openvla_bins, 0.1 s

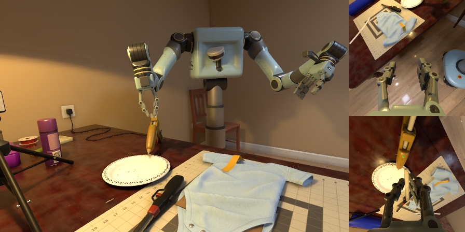R -87 -7 713, 19 98 10, 97 -20 11, 10. L 518 -88 738, -61 78 -17, -20 6 98, 55. Camera 1044, -5 -98 -19

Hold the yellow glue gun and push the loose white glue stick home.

148 122 123 122 108 123 1 122 120 120 118 142 135 105
